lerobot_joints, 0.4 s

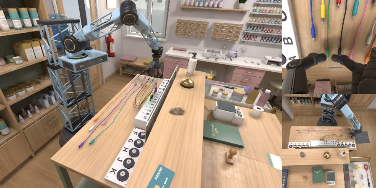R joints -17 58 43 98 -49 48 -111, 516 504 38, -6 -2 -100, -97 -23 6, 14, tips 0 -20 158, 30 125 157, 0 17 160, -30 123 159. Torso joints 591. Camera 1168 -727 682, -46 72 -52, 83 56 4
{"j1.pos": -17.4, "j2.pos": 58.5, "j3.pos": 42.8, "j4.pos": 97.8, "j5.pos": -48.5, "j6.pos": 47.5, "j7.pos": -110.7, "grip.pos": 9, "thumb_x.pos": 0.0, "thumb_y.pos": -19.9, "thumb_z.pos": 157.7, "index_x.pos": 30.3, "index_y.pos": 124.7, "index_z.pos": 156.8, "middle_x.pos": 0.0, "middle_y.pos": 17.1, "middle_z.pos": 159.8, "ring_x.pos": -30.3, "ring_y.pos": 122.5, "ring_z.pos": 159.0, "t1.pos": 590.7}

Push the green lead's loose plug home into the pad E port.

{"j1.pos": -18.0, "j2.pos": 60.2, "j3.pos": 41.2, "j4.pos": 97.7, "j5.pos": -49.9, "j6.pos": 45.6, "j7.pos": -110.1, "grip.pos": 9, "thumb_x.pos": 0.0, "thumb_y.pos": -19.1, "thumb_z.pos": 157.2, "index_x.pos": 30.3, "index_y.pos": 125.2, "index_z.pos": 156.8, "middle_x.pos": 0.0, "middle_y.pos": 17.3, "middle_z.pos": 159.9, "ring_x.pos": -30.3, "ring_y.pos": 125.1, "ring_z.pos": 156.5, "t1.pos": 590.8}
